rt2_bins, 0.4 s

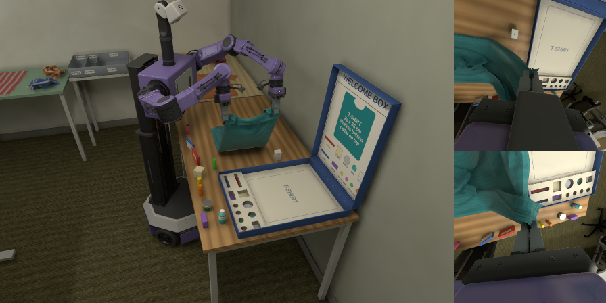R 412 -163 325, 12 -19 -98, 53 -82 22, 7. L 630 -16 324, 12 -19 -97, 53 -82 22, 7. Base. Camera 832 -1353 1056, -26 76 -59, 95 32 0

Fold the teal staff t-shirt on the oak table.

0 110 155 109 143 137 128 242 110 156 109 143 138 128 243 128 128 128
